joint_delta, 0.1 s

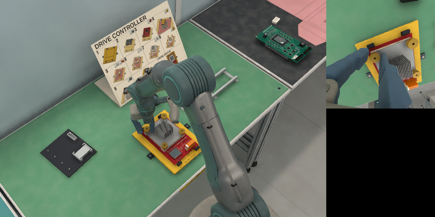R joints 6 37 108 -8 38 -147, 543 -73 51, -5 -8 -100, -54 -84 10, 31. Torso joints 175. Base. Camera -120 407 1273, 46 -38 -80, -63 -78 1

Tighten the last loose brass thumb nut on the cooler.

R494498505478483365469
